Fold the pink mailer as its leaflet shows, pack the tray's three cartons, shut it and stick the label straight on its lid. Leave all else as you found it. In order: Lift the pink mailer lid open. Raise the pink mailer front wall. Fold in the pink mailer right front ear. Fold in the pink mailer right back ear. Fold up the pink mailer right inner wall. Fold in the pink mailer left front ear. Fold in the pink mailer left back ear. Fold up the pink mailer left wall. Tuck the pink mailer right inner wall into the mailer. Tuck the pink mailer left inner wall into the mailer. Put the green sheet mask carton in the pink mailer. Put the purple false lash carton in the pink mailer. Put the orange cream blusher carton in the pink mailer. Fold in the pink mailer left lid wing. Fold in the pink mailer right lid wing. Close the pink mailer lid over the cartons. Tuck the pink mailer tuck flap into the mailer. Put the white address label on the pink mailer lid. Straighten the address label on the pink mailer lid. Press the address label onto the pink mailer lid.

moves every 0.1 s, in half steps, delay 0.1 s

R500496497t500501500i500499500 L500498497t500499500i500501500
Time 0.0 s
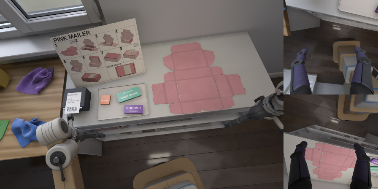C565 R586651291500600500405500468126t500426646i500574647e634569276 L425668274500600500595500532126t500575646i500426647e444631212

Rt500512500i500488500 L500496497t500488500i500512500
R500494497
Rt500511500i500489500 L498494499t500489500i500511500
Rt500507499i500490499 Lt500493500i500511500
Rt500506500i500489500 Lt500494500i500511500
Rt500505500i500489500 Lt500495500i500511500
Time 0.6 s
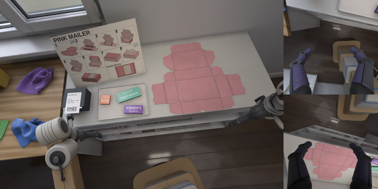C565 R586651291500600500405500468104t500439646i500560647e634569276 L425668274500600500595500532104t500561646i500440647e444631212

Rt500506500i500488500 Lt500494500i500504500
Rt500507500i500489500 Lt500493500i500504500
R498496496t500508500i500489500 L498498496i500500499
R497494495t500508500i500488500 L499498494t500498501i500512500
Rt500508500i500488500 L499498494t500499500i500502500
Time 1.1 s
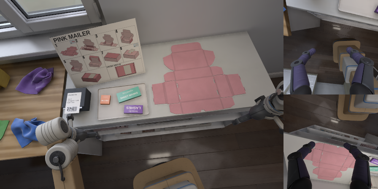C565 R586651291500600500405500468077t500449646i500543647e634569276 L425668274500600500595500532084t500551646i500450647e444631212

R498494496t500508500i500488500 Lt500498499
Rt500508500i500488500 Lt500493499i500508499
Rt500510500i500495500 Lt500499500i500498500
Rt500512500i500494500
Rt500512500 Lt500502500
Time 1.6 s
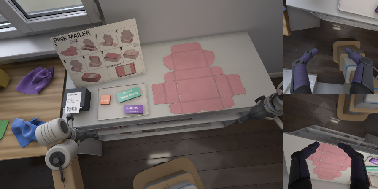C565 R586650291500600500405500468046t500464646i500527647e634568276 L425668273500600500595500532074t500547646i500457647e444631212

Rt500502500
Rt500505498i500489497
Rt500501500i500499500
Rt500505499i500495498 B502497498
Rt500510498i500490496 B507489493
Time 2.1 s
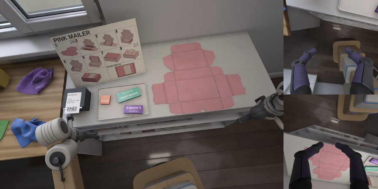C565 R586650291500600500405500468030t500473645i500519646e634568276 L425668273500600500595500532079t500548646i500452647e444631212

Rt500501500i500499500 B514479487
Rt500504499i500495499 B520468481
Rt500498502i500509503 B525460477
L504496498502500501500 B530452472
B533448469
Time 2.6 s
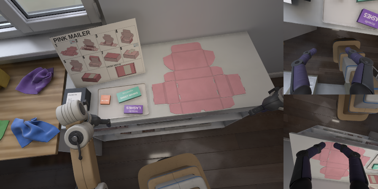C565 R601650299500600500404500473021t500478645i500515645e648568282 L440668291500600500596500527079t500548646i500452647e455631229

B534447468
B534446468
B531450471
B527456474
B523462477
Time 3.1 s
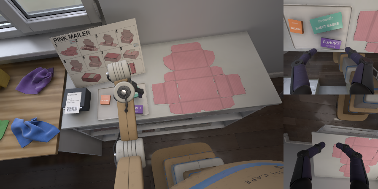C565 R635651316500600500401500485029t500477646i500523647e680568293 L475668326500600500599500515079t500548646i500452647e482632261

R495496496 B518472483
B512482489
hold
hold
hold
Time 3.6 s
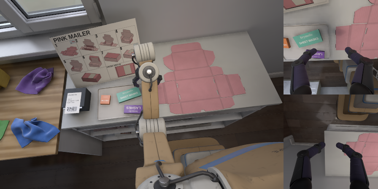C565 R652651321500600500400500490029t500477646i500523647e695568296 L492668340500600500600500510079t500548646i500452647e496632275

hold
hold
hold
hold
hold
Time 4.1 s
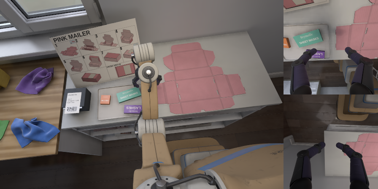C565 R652650321500600500400500490029t500477646i500523647e695568296 L492668340500600500600500510079t500548646i500452647e496631275

hold
R491498508502500501500
R474500528503500505500
R454504553510500510500
R434506580514500514500 L498498499
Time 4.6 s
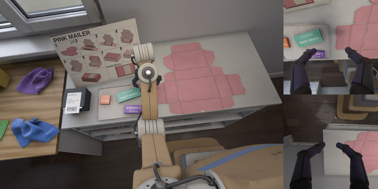C565 R649651324498600501401498490029t500477646i500523647e694569298 L492668340500600500600500510079t500548646i500452647e496631275

R415506603519500518500
R397506625526502522500
R389504634531502523500
R386502639533504522500
R388498639533506522500
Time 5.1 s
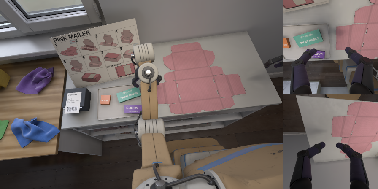C565 R623653358480596521402482489029t500477646i500523647e675575311 L492668340500600501600500510079t500548646i500452647e496632275

R396496629533508520500
R410494615534508515500
R427494595531510513500
R444494578528510510500
R461494554521508507500
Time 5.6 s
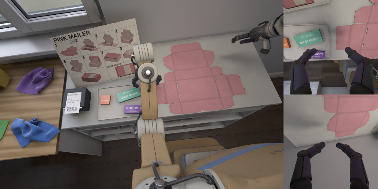C565 R600653388470584544405471489029t500477646i500523647e658580317 L492668340500600501600500510079t500548646i500452647e496632275

R476494532515506504500
R490496515
hold
hold
hold
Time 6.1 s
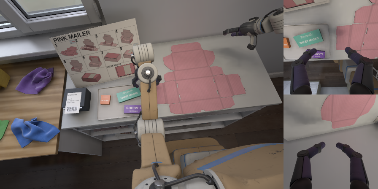C565 R594652397469578554405469490029t500477646i500523647e651583318 L492668340500600500600500510079t500548646i500452647e496632275

hold
hold
R504496495
hold
hold
hold
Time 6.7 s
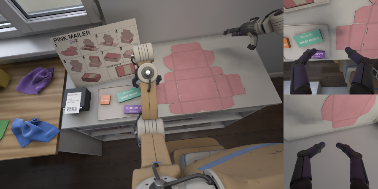C565 R595652397469578554405469490029t500477646i500523647e652583318 L492668340500600500600500510079t500548646i500452647e496632275

L500496500502502501500
L505492512505510504500
L518482535511524512500
L533468561519542521500
L548454583526558529500
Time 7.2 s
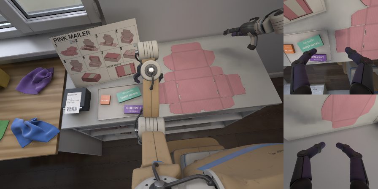C565 R595652397469578554405469490029t500477646i500523647e652583318 L494666346494600507600506497079t500548646i500452647e497630277

L571442600533576535500
L596430610537590540500
L623422609537602549500
L646420597538612555500
L662432574534620559500e520442545
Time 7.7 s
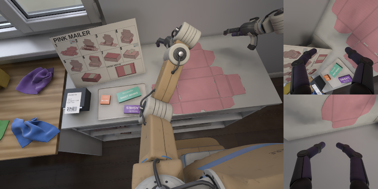C565 R595652397469578554405469490029t500477646i500523647e652583318 L519649375478585548559550437079t500548646i500452647e500620288

L665450548526622566500e518434544
L647478517517616568500e517434540
L620504495508612572500e516434534
L578528481498600571500e513436529
L536540475491588570500e511438525
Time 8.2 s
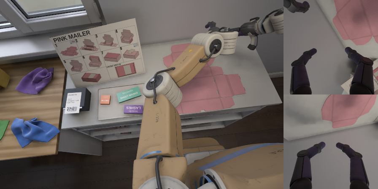C565 R595652397469578554405469490029t500477646i500523647e652583318 L558642384500567575443561445079t500548646i500452647e506603299

L495544475485570565500e510444519
L467540478483556561500e511448515
L451530483484540551500e512458510
L449518486484528541500e512466507
L456508490487516528500e512476505
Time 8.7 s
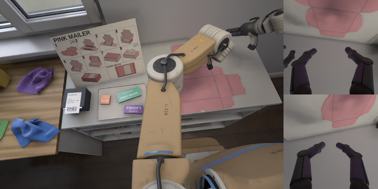C565 R595652397469578554405469490029t500477646i500523647e652583318 L553653379498576565402511485079t500548646i500452647e507590303

L474502494493508515500e510482503
L488498495e510492500
L497496495499500502500e508500499
hold
hold
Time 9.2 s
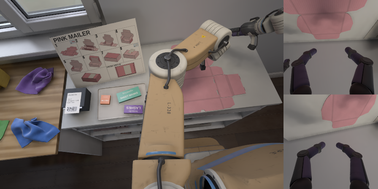C565 R595652397469578554405469490029t500477646i500523647e652583318 L549654378494578562400500490079t500548646i500452647e508586304

R498498496
R498506496e494524498 L498506496e501518498
R498520496e494548498 L498520496e500542497
R500536497e495562496 L497536497e497560497
R500544497e494566498 L497544497e498564496
R498550496e493568496 L497552497e498566496
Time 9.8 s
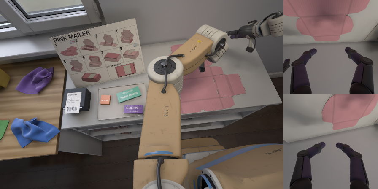C565 R595657397469578554405469490029t500477646i500523647e652592317 L549659378494578562400500490079t500548646i500452647e508593304

R498546496e494562498 L500546497e500560497
R498544496e493558499 L498544496e500558497
R500538497e494552501 L498538496e498554499
R500538497e494552501 L498538496e498554499
R498538496e494554501 L500538497e500554497
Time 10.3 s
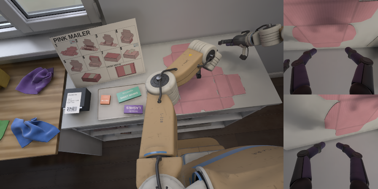C565 R595672397469578554405469490029t500477646i500523647e652611317 L549674378494578562401500490079t500548646i500452647e506613303

R498538496e494554501 L500538497e500554497
R498532496e494552501 L498534496e498554499
R500524497e496548502 L497526497e498550499
R500512497e494534501 Le500538500
hold
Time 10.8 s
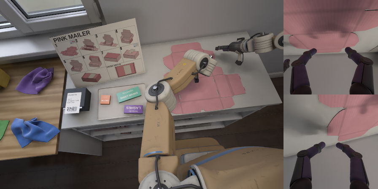C565 R595681396469578554405469490029t500477646i500523647e653623316 L549683378494578562401500490079t500548646i500452647e505625303

hold
L498498496
hold
hold
R485516509 L497516503
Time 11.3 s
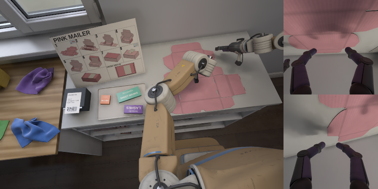C565 R595681397469578554405469490029t500477646i500523647e653624316 L549683378494578562400500490079t500548646i500452647e505627303

R466542526 L495544512
R466548526503502500500 L496552515
R481530510 L495542509
R494518498 L499526502
R499512494 L500510497
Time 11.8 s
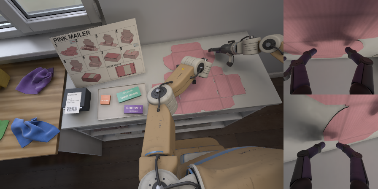C565 R589690402469578555405469491029t500477646i500523647e641626317 L548693381493578562401500490079t500548646i500452647e508629302

R499510494
hold
hold
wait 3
L498502496
L498508496
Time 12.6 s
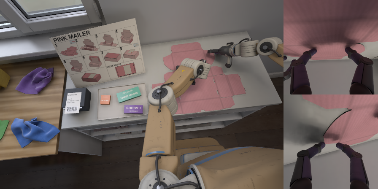C565 R589693401469578555405469491029t500477646i500523647e640627317 L548695381494578562401500490079t500548646i500452647e508630301

L498512496
L498516496
L498518496i500499500
L497520495
Li500498501
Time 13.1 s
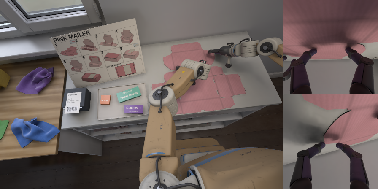C565 R589693401469578555405469491029t500477646i500523647e640627316 L548695382494577563401501490079t500549646i500453646e508630301

hold
Li500497501
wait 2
R498500499 L497520495t500498501i500497502
R498504499
R500508497 Li500496502
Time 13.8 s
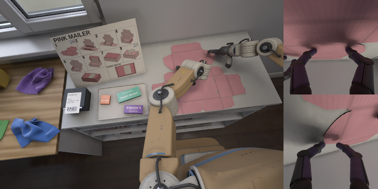C565 R589693401469578555405469491029t500477646i500523647e639627317 L548695382494577563401500490079t500549646i500453646e508630301

R501508498 L495522496
R500498497
Rt500498500
R500496500 Li500495501
Rt500498500
hold
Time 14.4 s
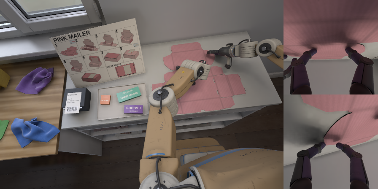C565 R589694401469578555405469491030t500476646i500523647e639627316 L548695382494577563401501490079t500549646i500453646e508630301

Lt500497500i500494501
Rt500500501
R497498497t500501500 L495520496
R494498495 Lt500498501
R487498494497498500500 L498520496t500498501
R483498496
R483498496500500500500t500499500 Li500494501
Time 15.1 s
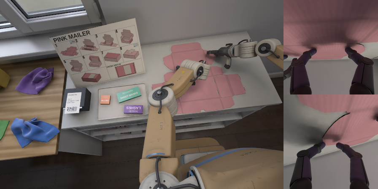C565 R587694401469578554405469491029t500477646i500523647e638627316 L548695382494577563401501490079t500548646i500452646e508630301

R484498494t500501500
R488500495
R490498497t500506499
R490496497499498504500t500507499 Li500493501
R490492497499498507500t500508498
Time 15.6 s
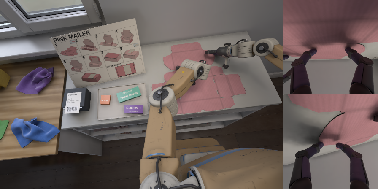C565 R586693400470578555405470491035t500471647i500523647e636626316 L548695382494577563401501490079t500549646i500453647e508630301

R490488497501500508500t500510498
R490484497500500510500t500511497
R488480495498498512500t500513497 Li500492501
R485476496500498513500t500514497
R483474496500498516500t500516496
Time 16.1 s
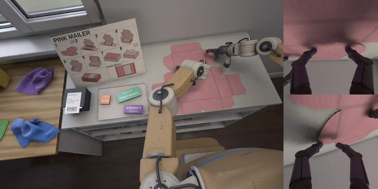C565 R585691401466577554407464492036t500470647i500523647e639626317 L548695382494577563401501490079t500549646i500453647e508630301

R479474493499498517500t500517496
R477474494499498517500t500518495
R475476492498496519500t500519495
R472482493498496519500t500519495 Lt500497500i500491500
R472488493497498516500 L498520496
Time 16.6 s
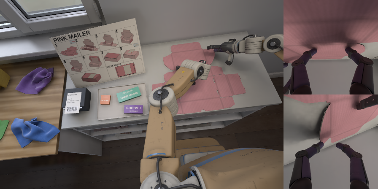C565 R584683401456572554412452492029t500477645i500523647e644626317 L548695382494577563401501489079t500549646i500453647e508630301

R474494491497498516500 Li500491500
R482496493497498513500t500501500 Li500491500
Rt500491503
R498496499500500503500t500488504 L499518494
Rt500489503 Li500492501
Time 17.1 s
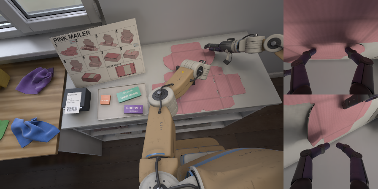C565 R579681400449568552417444492018t500488643i500523647e644627316 L548695382494577563401501489079t500548646i500452646e508630301

R500496497t500493502 Lt500499501
hold
Lt500499501
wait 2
R498500499 Lt500499500i500492500
Lt500500501
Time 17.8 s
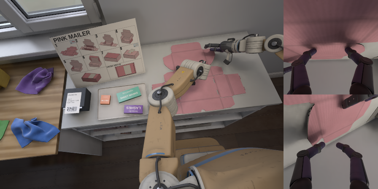C565 R579681400449568553418444492030t500476646i500523647e644628316 L548695382494577563401501489079t500548646i500452647e508630301

Lt500500501
Lt500500501
Lt500500499
Lt500500499
R507492501499500502500
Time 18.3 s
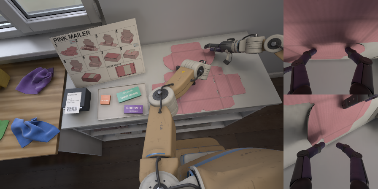C565 R579681400449568553418444492030t500476646i500523647e644628316 L548695382493577563401500489079t500548647i500452647e508630301

R524482502496498507500
R540484502495498512500 Lt500500501
R550502502497498513500
R547526503498498512500 L499520494
R534542502 Li500491500
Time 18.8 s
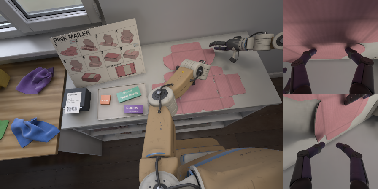C565 R586680401443565550422438493030t500476646i500523647e649627316 L548695382494577563401501490079t500548646i500452647e508630301

R516546500
R494542498
R477530494
R467512493500502500500
R470500496 Lt500501501
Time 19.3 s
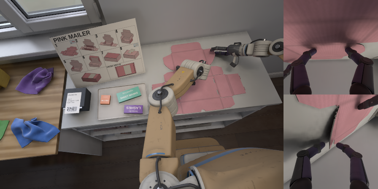C565 R588691401441564550424436492030t500476646i500523647e644630315 L548695382494577563401501489079t500548646i500452646e508630301

R481496498
R494496498
hold
Lt500501500
Rt500506500i500495500 L498510496
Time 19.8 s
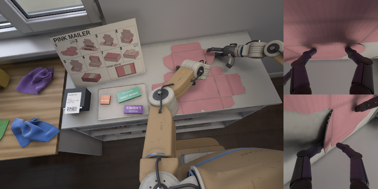C565 R585691401441564550424436493030t500476646i500523647e643630315 L548695382493577563401500489079t500548646i500452646e508630301

L500488497
R498498496t500506500i500495500 L506476477
Rt500506500i500495500 L518474434i500499500
Rt500506500i500495500 L523484400i500506500
Rt500501500i500495500 L525494388i500507500
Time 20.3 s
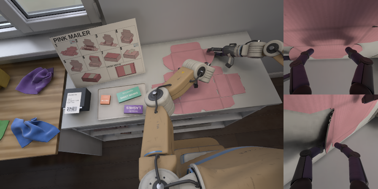C565 R585692401441564550424436493016t500484646i500517647e643631315 L550692373494578562400500490088t500549646i500445647e505632301

Ri500495500 L525502388t500499500i500506500
Ri500495500 L524504395e531580443
Ri500495500 L521506408e536582431
Ri500495500 L512512432e520558444
Ri500495500 L504514457e503528471
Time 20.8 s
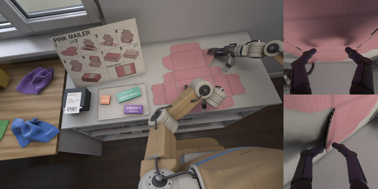C565 R585692401441564550424436493010t500484647i500510647e643631315 L557693347495578562400501491080t500548646i500452647e508652287

R498496496t500502500i500497500 Le496508492
Rt500506498i500494497 L499500494
Rt500512496i500487494
Rt500516493i500481489
Rt500515494i500481490
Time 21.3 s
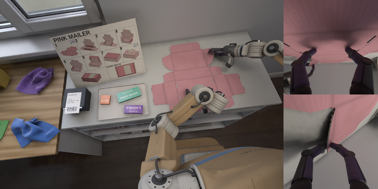C565 R585692401441564550424436493000t500488646i500504645e643630315 L557695343494578562401500490080t500548646i500452647e508656283

Rt500514494
R499494492
R500494490
hold
hold
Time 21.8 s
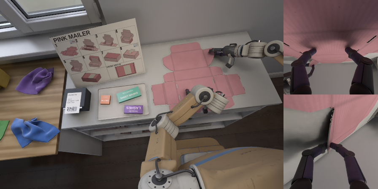C565 R585691401442564550424436493000t500489645i500503645e644631315 L557695343494578562401500490080t500548646i500452647e508656283

hold
L497498497
L497504497
L498508496
L498512496t500501500i500503500
L497514497t500497500i500509500
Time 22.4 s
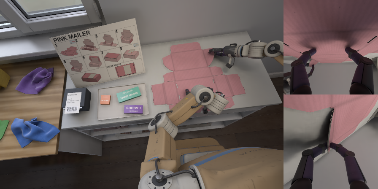C565 R585691400441564550424436493000t500489645i500503645e644631315 L557695343494578563401500490080t500549646i500452646e507655283

L497516497t500492500i500514500
R498496496 Lt500492500i500511500
L495516496t500494500i500507501
Lt500495500i500505501
Lt500496500i500504501
Lt500497500i500503501
R498490493504498501500 L495516496i500502501
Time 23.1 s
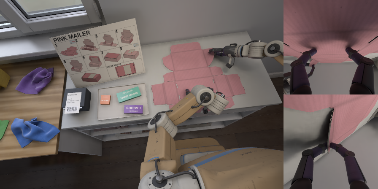C565 R585691400441564550424436493000t500489645i500503645e644631315 L557695343494577563400500490080t500549646i500453646e507654284

R501466486516490503500 Lt500498501i500501501
R505446478525482505500
R507438469529478506500
R506440464530478504500 Li500501501
R506444461530478501500
